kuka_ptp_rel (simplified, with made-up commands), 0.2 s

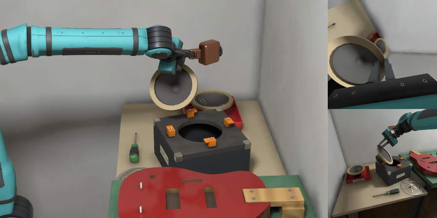R joints 25 -9 104 46 61 19, 669 -124 1081, 65 39 -65, 56 33 76, 13. Base. Camera -357 -1456 1814, 52 72 -47, 81 -59 -2

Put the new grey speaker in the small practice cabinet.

PTP_REL {A1 3.99, A2 1.48, A3 -2.10, A4 0.15, A5 2.07, A6 -0.96}
GRIP(0.0)
